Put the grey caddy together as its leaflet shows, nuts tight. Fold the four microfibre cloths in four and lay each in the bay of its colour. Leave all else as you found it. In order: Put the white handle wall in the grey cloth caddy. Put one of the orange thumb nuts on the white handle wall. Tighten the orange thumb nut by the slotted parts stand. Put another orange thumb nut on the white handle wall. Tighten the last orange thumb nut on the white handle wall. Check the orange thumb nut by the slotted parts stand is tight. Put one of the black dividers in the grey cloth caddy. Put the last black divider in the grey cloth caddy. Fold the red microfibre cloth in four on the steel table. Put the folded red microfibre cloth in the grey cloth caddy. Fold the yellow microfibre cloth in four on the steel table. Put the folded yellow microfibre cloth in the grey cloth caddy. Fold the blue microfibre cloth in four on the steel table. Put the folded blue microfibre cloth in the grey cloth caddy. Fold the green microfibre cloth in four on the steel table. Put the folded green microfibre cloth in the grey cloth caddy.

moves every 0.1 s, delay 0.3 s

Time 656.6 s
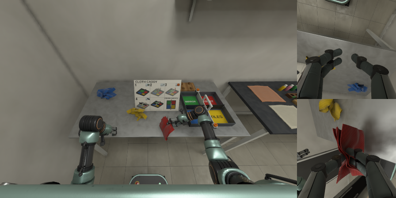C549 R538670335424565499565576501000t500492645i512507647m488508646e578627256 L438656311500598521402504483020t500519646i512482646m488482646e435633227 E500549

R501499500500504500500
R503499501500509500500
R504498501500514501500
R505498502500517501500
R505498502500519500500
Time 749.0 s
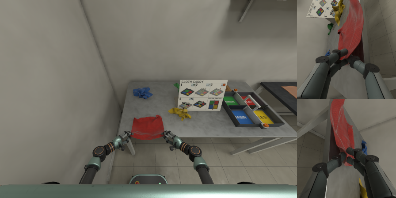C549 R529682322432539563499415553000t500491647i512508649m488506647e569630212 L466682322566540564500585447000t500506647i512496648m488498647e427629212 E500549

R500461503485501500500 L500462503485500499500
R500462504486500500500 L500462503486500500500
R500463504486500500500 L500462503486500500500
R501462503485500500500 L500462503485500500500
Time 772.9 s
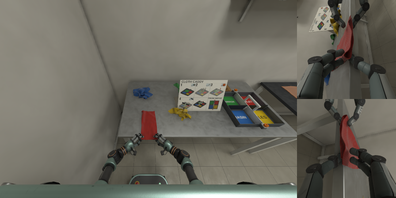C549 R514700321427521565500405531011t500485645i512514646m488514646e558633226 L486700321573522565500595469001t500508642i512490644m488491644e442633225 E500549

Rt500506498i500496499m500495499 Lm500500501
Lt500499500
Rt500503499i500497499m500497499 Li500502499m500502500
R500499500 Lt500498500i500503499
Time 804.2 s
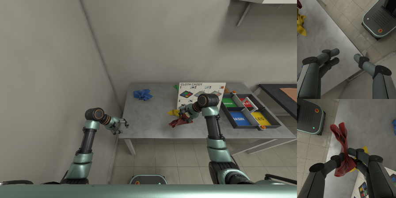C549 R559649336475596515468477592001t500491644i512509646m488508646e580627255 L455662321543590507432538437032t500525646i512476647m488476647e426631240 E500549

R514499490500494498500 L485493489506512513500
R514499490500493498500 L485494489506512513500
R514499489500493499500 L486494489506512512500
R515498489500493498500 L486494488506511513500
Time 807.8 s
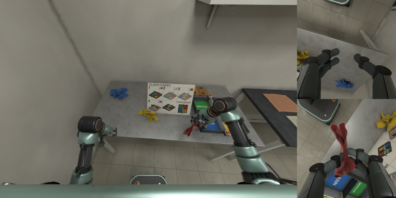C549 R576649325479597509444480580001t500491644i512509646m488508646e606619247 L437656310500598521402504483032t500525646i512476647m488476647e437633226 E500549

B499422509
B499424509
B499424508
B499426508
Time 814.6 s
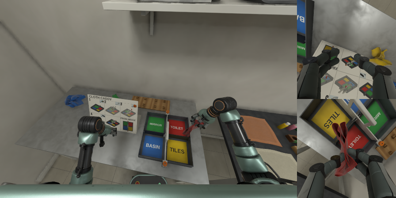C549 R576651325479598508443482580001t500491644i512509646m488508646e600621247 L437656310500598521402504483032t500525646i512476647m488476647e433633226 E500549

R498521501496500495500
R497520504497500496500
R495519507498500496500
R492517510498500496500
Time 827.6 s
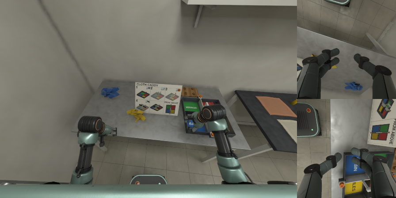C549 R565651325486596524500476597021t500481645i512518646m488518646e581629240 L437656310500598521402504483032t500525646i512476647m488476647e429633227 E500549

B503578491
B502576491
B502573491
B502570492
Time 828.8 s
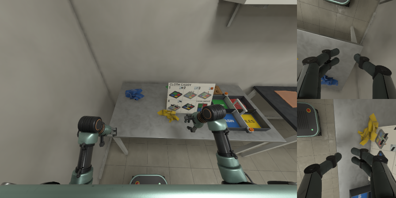C549 R565651325487596524500476597021t500481645i512518646m488518646e583629240 L438656310501598521402504483032t500525646i512476647m488476647e431633227 E500549

B501534496
B501529497
B500524497
B500517498
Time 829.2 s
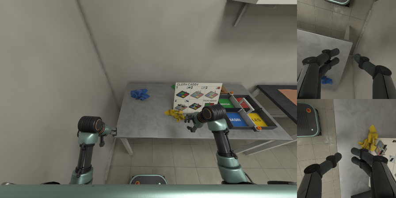C549 R565651325487596524500476597021t500481645i512518646m488518646e584629240 L438656310501598521402504483032t500525646i512476647m488476647e432633226 E500549

B500512499
hold
hold
hold
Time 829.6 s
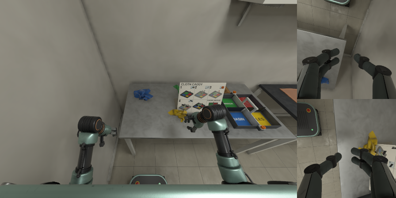C549 R565651325487596524500476597021t500481645i512518646m488518646e585629240 L438656310501598521402504483032t500525646i512476647m488476647e434633226 E500549

hold
hold
hold
hold
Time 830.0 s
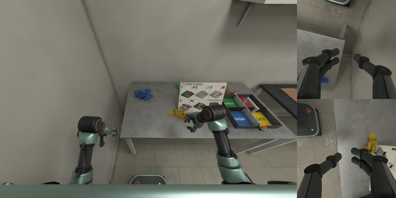C549 R565651325486596524500476597021t500481645i512518646m488518646e585629240 L437656310500598521402504483032t500525646i512476647m488476647e433633226 E500549

R500502499e500503500 L500503499e500503500
R500509499e500510500 L500509499e500510500
R500517499e500518501 L500516499e500518501
R500518499e500520501 L500518499e500520501
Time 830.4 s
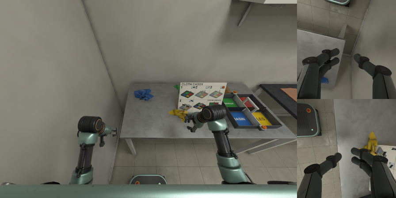C549 R565651325486596524500476597021t500481645i512518646m488518646e585629240 L438656310501598521402504483032t500525646i512476647m488476647e433633226 E500549

R500513499e500515501 L500513499e500515501
hold
hold
hold
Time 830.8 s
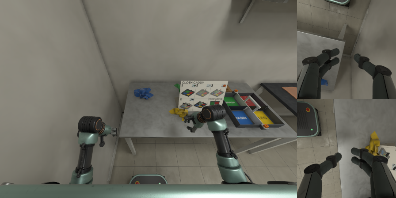C549 R565651325486596524500476597021t500481645i512518646m488518646e585629240 L437656310500598521402504483032t500525646i512476647m488476647e433633226 E500549

hold
hold
R511505504501500501500t500499500i500501500
R524511508502500502500
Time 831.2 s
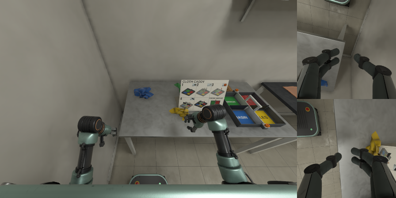C549 R565651325487596524500476597021t500481645i512518646m488518646e585629240 L437656310501598521402504483032t500525646i512476647m488476647e433633226 E500549

R536516512503499502500
R543519514504499503500
R545520515504499503500 L500500499
R546521515504499503500
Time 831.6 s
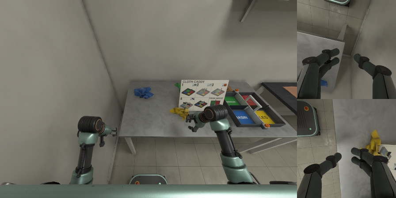C549 R572654327485596526500474597022t500480645i512519646m488518646e597624238 L438656310501598521402504483032t500525646i512476647m488476647e434633226 E500549

R544520516504499502500
R545520516504500502500
R543519516504500503500
R543519515504499503500
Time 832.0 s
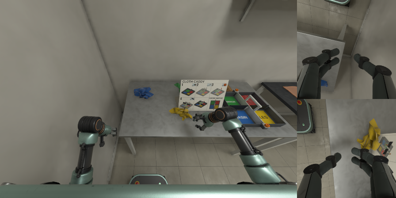C549 R590663334480593530499470595022t500480645i512519646m488518646e610614238 L437656310500598521402504483032t500525646i512476647m488476647e433633226 E500549

R537516513504499502500
R527512509503500501500
R514507504 L499499499
R504501500
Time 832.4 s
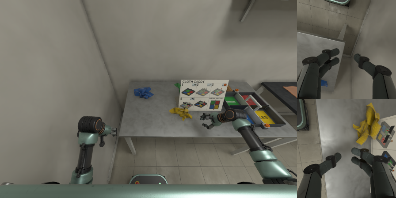C549 R608671341476591534500465594022t500480645i512519646m488518646e613611243 L437656310500598521402504483032t500525646i512476647m488476647e433633226 E500549

hold
hold
R499499499
hold
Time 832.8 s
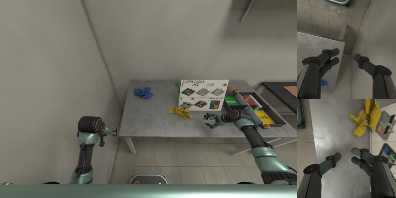C549 R613674343475590536500463593022t500480645i512519646m488518646e613611244 L437656310500598521402504483032t500525646i512476647m488476647e433633226 E500549

R499499500
R498499500
hold
R499499499
hold
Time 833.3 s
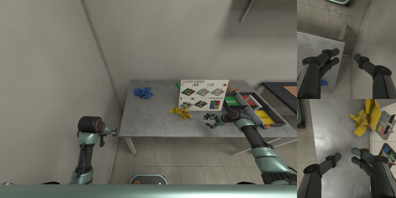C549 R613674343476590536500463593022t500480645i512519646m488518646e613611244 L437656310500598521402504483032t500525646i512476647m488476647e433633226 E500549

hold
R497500500501504501500
R495501502502508502500
R492502503502512503500
R491502504503514504500
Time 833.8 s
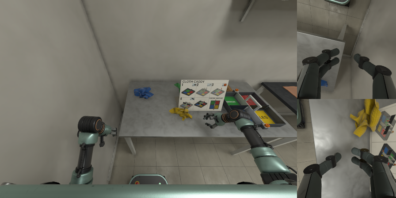C549 R613674343476590536500463593022t500480645i512519646m488518646e613611244 L437656310500598521402504483032t500525646i512476647m488476647e433633226 E500549

R490503504503515504500
R491504504503515504500
R490503504503515504500
R491504504503515504500
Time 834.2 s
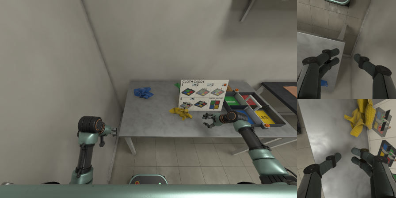C549 R611675345478588542516461591022t500480645i512519646m488518646e612612242 L437656310500598521402504483032t500525646i512476647m488476647e433633226 E500549

R490504504503515505500
R491503504503515504500
R490503504502515504500
R490503504502515504500
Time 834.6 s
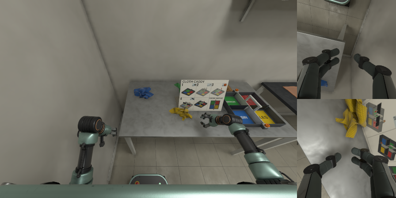C549 R607677347483585550540459582022t500480645i512519646m488518646e608616239 L437656310500598521402504483032t500525646i512476647m488476647e433633226 E500549

R490504504503515504500
R491504504503515504500
R491503504503515504500
R491503505503515504500
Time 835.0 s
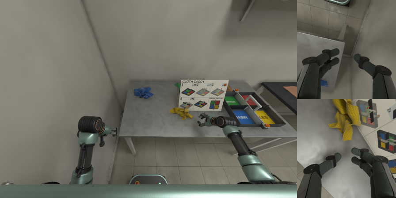C549 R604679349489583555556460572022t500480645i512519646m488518646e604619239 L437656310500598521402504483032t500525646i512476647m488476647e433633226 E500549

R490504505503515504500
R490503505503515504500
R490503504502515504500
R490505506502514504500
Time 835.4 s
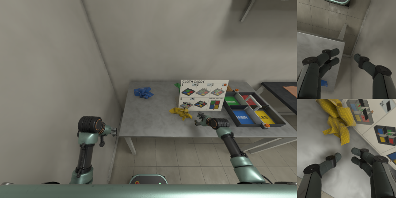C549 R600681352496580560573461556022t500480645i512519646m488518646e598623238 L437656310500598521402504483032t500525646i512476647m488476647e433633226 E500549

R490515513502509503500
R490524520501504501500
R492526521
R497520517
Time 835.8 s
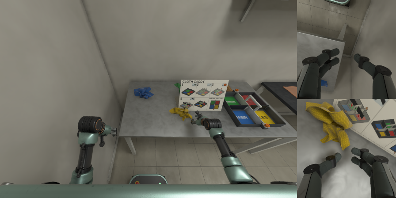C549 R596683355505578563586464537022t500480645i512519646m488518646e588627240 L437656310500598521402504483032t500525646i512476647m488476647e433633226 E500549

R500511508
hold
hold
hold
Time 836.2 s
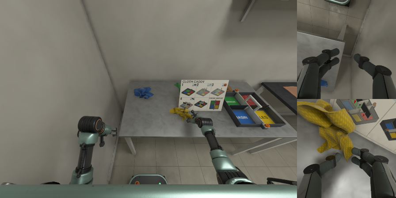C549 R594693363506578563587465535022t500480645i512519646m488518646e582628249 L437656310500598521402504483032t500525646i512476647m488476647e433633226 E500549

hold
hold
R500499500
R501499500
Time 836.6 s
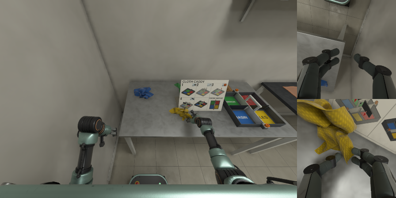C549 R594694363506577563587465535022t500480645i512519646m488518646e582628250 L437656310500598521402504483032t500525646i512476647m488476647e433633226 E500549

hold
hold
hold
Rt500502500i500499500m500499500
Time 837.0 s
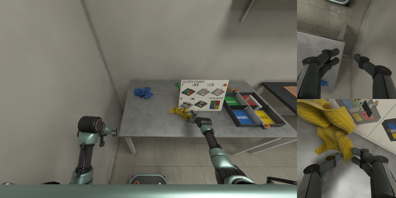C549 R594694363506577563587465535022t500480645i512519646m488518646e582628250 L437656310500598521402504483032t500525646i512476647m488476647e433633226 E500549

R499499499t500508497i500494498m500494498
Rt500503500i500498500m500498500
Rt500509497i500493498m500493498
Rt500499501i500501501m500501501
R499499498t500506498i500495499m500495499
Rt500499501i500500501m500500501
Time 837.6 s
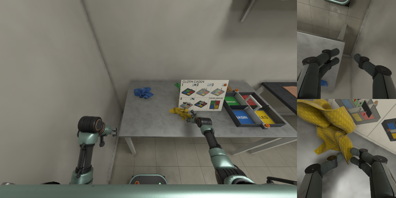C549 R594694363506577563587465535014t500484644i512516646m488515646e582628250 L437656310500598521402504483032t500525646i512476647m488476647e433633226 E500549

R499499499t500508497i500494498m500494498
R499499499t500498501i500500501m500501500
Rt500506498i500494498m500495498
R499499499t500511495i500490496m500490496
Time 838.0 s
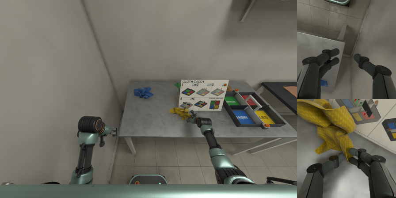C549 R594694363506578563587465535008t500488643i512513646m488512645e582628249 L437656310500598521402504483032t500525646i512476647m488476647e433633226 E500549

Rt500515493i500487495m500487495
R499499499
Rt500508496i500492497m500493498
Rt500506498i500495498m500496499
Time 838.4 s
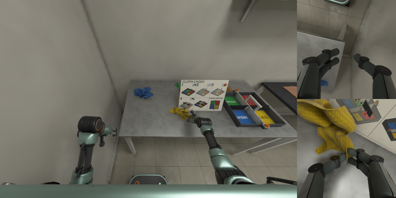C549 R594694363506577563587465535000t500495641i512507644m488506643e582628249 L437656310500598521402504483032t500525646i512476647m488476647e433633226 E500549

Rt500503499i500497499m500498500
Rt500501501i500498500m500500501
Rt500499501i500500501m500501501
Rt500498502i500500501
Ri500500501m500501501
Rt500498501i500501500m500501501
Rt500498501i500501500m500501501
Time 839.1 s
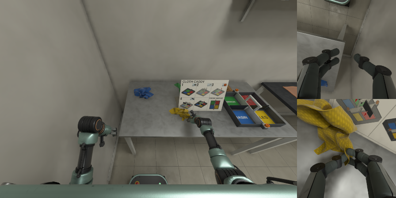C549 R594694363506577563587465535000t500494643i512508645m488507645e582628249 L437656310500598521402504483032t500525646i512476647m488476647e433633226 E500549

Rm500501501
Rt500498501i500501501
hold
Rt500502499i500498499m500498499
Rt500509496i500492497m500493497
Rt500516492i500487494m500487494
Rt500517491i500487494m500487494
hold
Ri500488494m500488494
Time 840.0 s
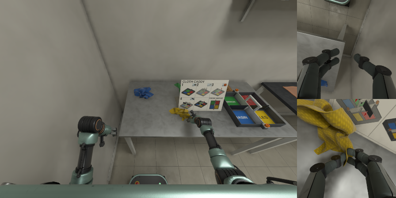C549 R594694363506577563587465535000t500494643i512506645m488506645e582628249 L437656310500598521402504483032t500525646i512476647m488476647e433633226 E500549

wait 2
R498490497
R496480495
R495471493
R494468493
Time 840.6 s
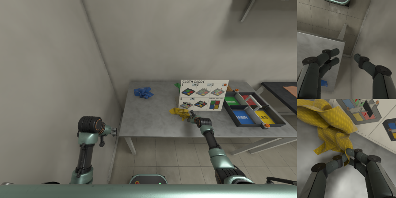C549 R593693362506578563587465535000t500495643i512505645m488504645e582628248 L437656310500598521402504483032t500525646i512476647m488476647e433633226 E500549

R493465493
R492466493499499501500
R488466494498497503500
R485469494496495504500
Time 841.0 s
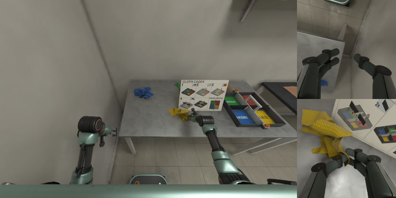C549 R591681360506577563587465535000t500495643i512505645m488504645e584628244 L437656310500598521402504483032t500525646i512476647m488476647e433633226 E500549

R482470494495494504500
R482470494495494505500
R482470494495494505500
R482469494495494505500
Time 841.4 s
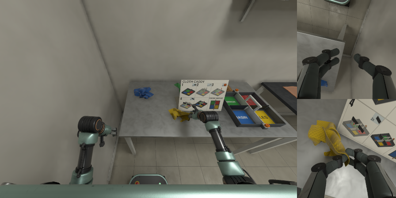C549 R585668357499580559586470542000t500495643i512505645m488504645e587627243 L437656310500598521402504483032t500525646i512476647m488476647e433633226 E500549

R481469494495494505500
R482470493495494505500
R482469494495493505500
R482470494495494505500
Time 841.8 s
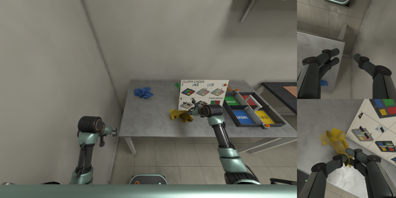C549 R578656355489584553584479550000t500495643i512505645m488505645e589626247 L437656310500598521402504483032t500525646i512476647m488476647e433633226 E500549

R480471498495495506500
R477472502496497507500
R477473504497498507500
R476473504497499507500
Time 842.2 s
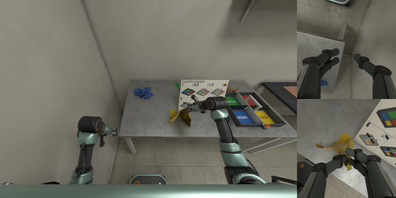C549 R570644353478586546581489558000t500496643i512505645m488505645e590624253 L437656310500598521402504483032t500525646i512476647m488476647e433633226 E500549

R477473504497499508500
R477473504497498508500
R477474504497498507500
R476474504497498507500
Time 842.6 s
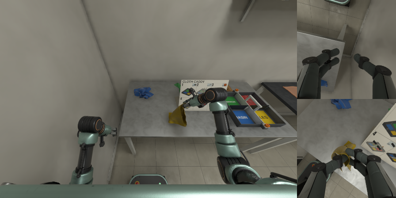C549 R560633355469585542580500560000t500496643i512505645m488505645e585623262 L437656310500598521402504483032t500525646i512476647m488476647e433633226 E500549

R477474505497499508500
R477473505497499508500
R477473504497499507500
R477474504497498507500
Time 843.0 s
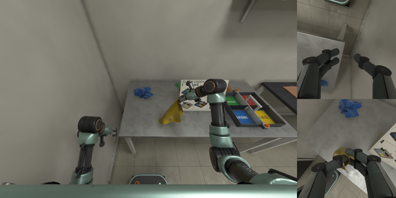C549 R551623357459583537578511562000t500496643i512505645m488505645e579621271 L437656310500598521402504483032t500525646i512476647m488476647e433633226 E500549

R475476506498498507500
R474481508499498505500
R472483511499499504500
R471484512500499504500
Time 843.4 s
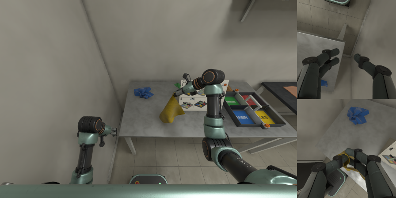C549 R541612359450580533575521563000t500496643i512505645m488505645e572617279 L437656310500598521402504483032t500525646i512476647m488476647e433633226 E500549

R471484512500499505500
R472485511501498504500
R476487509501498504500
R482490507
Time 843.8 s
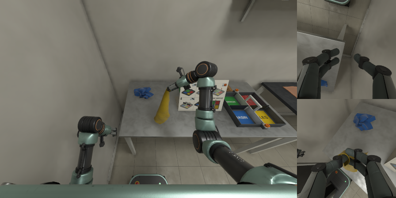C549 R529606364445577531572526564000t500496643i512505645m488505645e562613286 L438656310500598521402504483032t500525646i512476647m488476647e433633226 E500549

R491494503
hold
hold
hold
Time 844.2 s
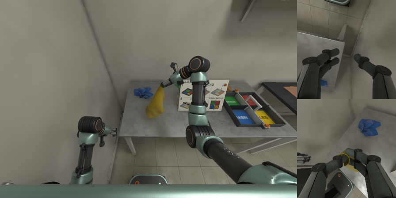C549 R521602368441575531570528565000t500496643i512505645m488505645e556610289 L438656310500598521402504483032t500525646i512476647m488476647e433633226 E500549

R500499499
R500499499
L500499500t500498500i500501500m500501500
L502498503499497497500t500494498i500504499m500504499
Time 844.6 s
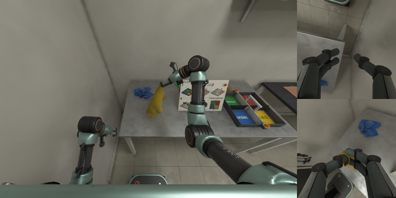C549 R521602368441575531570528565000t500496643i512505645m488505645e555610289 L437656310500598521402504483032t500525646i512476647m488476647e433633226 E500549

L504498508497493493500t500497500i500503500m500503500
L505497513496490490500t500493498i500505499m500505499
L506497515496488488500t500501500i500500501m500501500
L506497516495488487500i500499500
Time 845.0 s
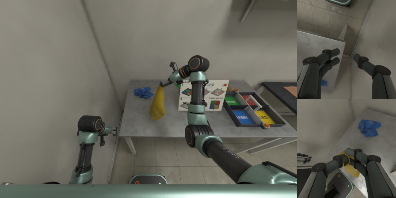C549 R521602368441575531570528565000t500496643i512505645m488505645e555610289 L438656311503598520402507480027t500522645i512478646m488478646e433633227 E500549

L506496515495488487500t500503501
L507496515495487488500
L507496515495487487500m500499500
L507496516495488487500
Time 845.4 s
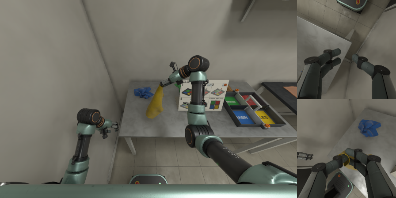C549 R521602368441575531570528565000t500496643i512505645m488505645e555610289 L441655317516598514409520464025t500521645i512479647m488480646e425632235 E500549

L507496516496488487500
L507497515496487488500
L507497515495487488500
L507497515495488487500
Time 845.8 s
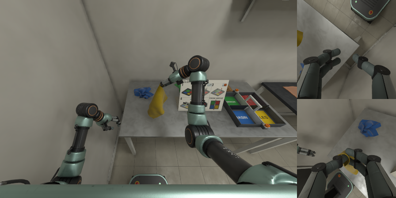C549 R521602368441575531570528565000t500496643i512505645m488505645e555610289 L444654325533594512424533444026t500522646i512479646m488479646e418629244 E500549

L507497515496488487500
L508499513494488487500
L509501512492489488500
L510502512491490488500
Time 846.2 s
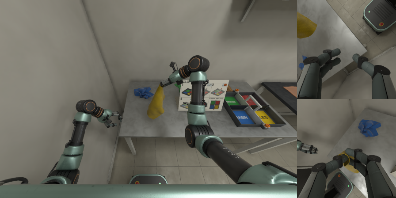C549 R521602368441575531570528565000t500496643i512505645m488505645e555610289 L447653331547588512442541430026t500522646i512479646m488479646e414627249 E500549

L511503511491491488500
L511503510491491488500
L512503510491491488500
L512503511490490487500
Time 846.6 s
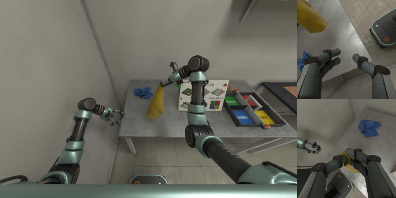C549 R521602368442575531570528565000t500496643i512505645m488505645e555610289 L452654337560580509460540417026t500522646i512479646m488479646e415626253 E500549

L511504511490490488500
L511504511490491488500
L511503510491491488500
L511503510491491488500
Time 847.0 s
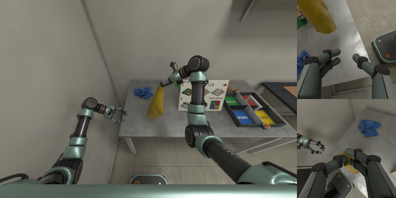C549 R521602368442575531570528565000t500496643i512505645m488505645e555610289 L456655341571570508476534409026t500522646i512479646m488479646e417625257 E500549

L511504510490490488500
L512504510490490487500
L512504510490490487500
L512503510490491488500
